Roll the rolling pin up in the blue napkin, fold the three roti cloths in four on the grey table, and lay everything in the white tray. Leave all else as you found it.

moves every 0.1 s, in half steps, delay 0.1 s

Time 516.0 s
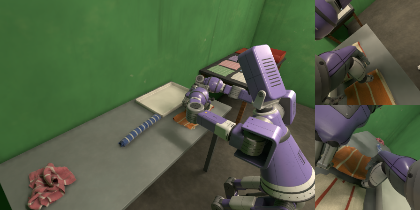C534 R570705553486598483437478426037t515521624i521573625m504573625r487573621e651665543 L596705533486598484437479426037t514479624i521427625m504427626r487427622e559650456

R500440500512500488500t500498500i500502500m500502500r500502500e496458508 L500442498512500490500t501502500i500498500m500498500r500498500
R500444500510500490500t500496500i500504500m500504500r500504500e494458508 L498444498510500490500t500504500i500496500m500496500r500496500
R498456498508500492500 L500456500508500492500t500503500
R500474498 L500474500504500494500
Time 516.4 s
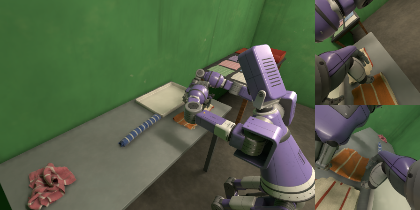C534 R571693554493599492436490424045t514517624i521577625m504577625r487577621e650657544 L597693534493599493436490424045t515483624i521423625m504423626r487422622e555648452

hold
hold
hold
R498494498500504500500 L492494492502496500500
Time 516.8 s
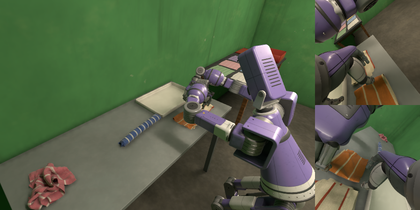C534 R571690554495600494435492424049t514515624i521579625m504579625r487579621e650655544 L597690534495600495435493424050t515485624i521421625m503421626r487421622e554647452

R498486496502508500500t501500500i500499500m500499500 L483486481502492498500t500499500m501501500
R496470490502516498500 L467472463506484496500e458486450
R495460486502522498500t500501500i500499500m501500500r500499500 L456460448508478494500r500501500e445480428
R495452482500528498500t500501500m500499500 L442452436510472492500i500501500m500501500e439478412
